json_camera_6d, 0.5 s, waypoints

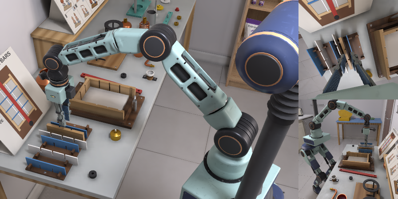R -320 72 1302, -7 73 68, 33 -62 71, 20. Base. Camera 1807, 6 -74 -67
{"arm": {"position": [-0.320, 0.072, 1.302], "rotation": [-0.940, -0.274, 0.203, 0.334, -0.623, 0.707], "gripper": 0.020}, "base": [0.000, 0.000, 0.000]}

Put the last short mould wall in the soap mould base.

{"arm": {"position": [-0.321, 0.081, 1.298], "rotation": [-0.962, -0.218, 0.166, 0.269, -0.630, 0.728], "gripper": 0.020}, "base": [0.000, 0.000, 0.000]}
